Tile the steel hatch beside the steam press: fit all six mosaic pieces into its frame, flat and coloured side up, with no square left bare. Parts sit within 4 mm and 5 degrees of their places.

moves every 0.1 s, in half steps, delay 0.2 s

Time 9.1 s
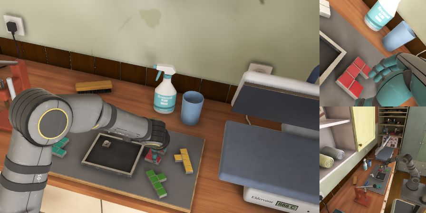C539 R514685421500600500539500592043t513512604i518567605m503568605e456594356

R499520502
R500514500
hold
hold
Rm500501501
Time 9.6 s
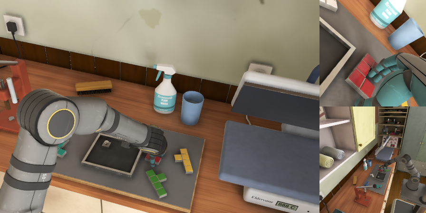C539 R513691421500600500538500592043t513512604i518567605m503567605e458596358

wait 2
Rt500505500i500495500m500495500
hold
R502502501i500495500m500495500
Rt500504500i500495500m500495500
Ri500495500m500495500
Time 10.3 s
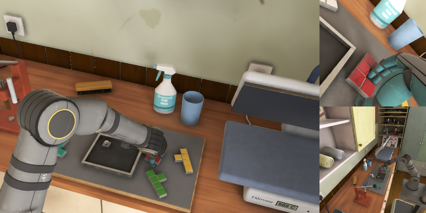C539 R513691421500600500538500592036t513515604i518564605m503564605e458596358

Rt500503500i500495500m500495500
Rt499503500i500495500m500495500
Rt499504500i500495500m500495500
Ri500495500m500495500
Rt500499500i500494500m500497500
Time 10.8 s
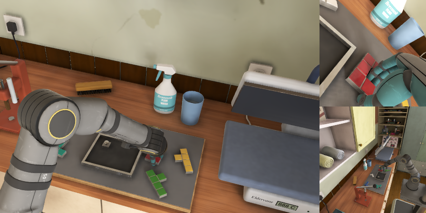C539 R513692421500600500538500592025t513519604i518557605m504557605e458596358

Rt501504499i500498499m500499499
Rt501511498i500495498m500498499
Rt502518496i500492497m500496498
R500496500
R500490500t501517496i499489497m500493498
